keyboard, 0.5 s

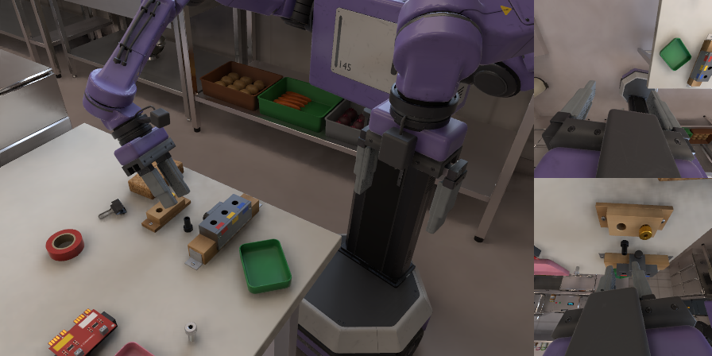R -170 528 619, 49 80 -34, 39 15 91, 32. L 166 370 423, 0 100 0, -71 0 70, 94. Camera 608, 0 62 78, 100 0 0

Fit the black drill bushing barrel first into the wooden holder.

R> d4 f23 s2 i2 e5 l6
